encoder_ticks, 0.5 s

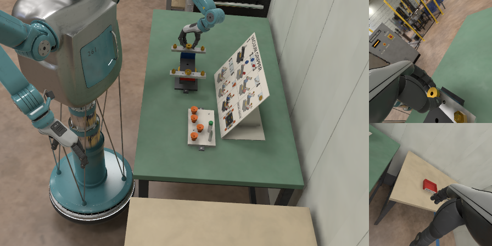R joints 9 143 -42 129 -30 5 156, 339 -455 1153, 0 0 -100, 100 0 0, 96, tips 15 -12 123, 21 106 124, 4 106 125. L joints 91 72 -110 94 -75 102 24, 301 450 1003, -1 -4 -100, 100 7 -1, 22, tips 16 -28 124, 21 -64 125, 4 -65 125. Torso joints 416. Base. Camera 973 -1061 2198, -27 63 -72, 88 47 8
2151,3672,1572,3516,1707,2101,3826,96,15,-12,123,21,106,124,4,106,125,3083,2869,798,3114,1196,3205,2317,22,16,-28,124,21,-64,125,4,-65,125,416,0,0,2048

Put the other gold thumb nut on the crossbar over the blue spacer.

2158,3674,1571,3516,1707,2106,3826,96,15,-12,123,21,106,124,4,106,125,3153,2877,699,3400,809,3239,1884,7,15,-41,121,20,-57,123,4,-58,123,414,0,0,2048
